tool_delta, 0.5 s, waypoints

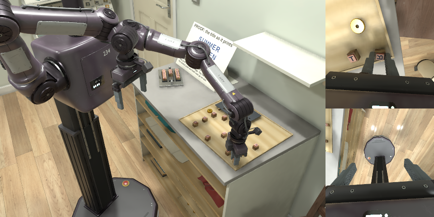R -129 578 811, 0 100 0, -59 0 -81, 110. L 272 972 865, 1 100 0, 16 0 -99, 23. Base. Camera 1004, -3 62 79, 100 4 0

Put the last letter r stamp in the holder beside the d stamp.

R500500500500500500500 L500496473500500499492
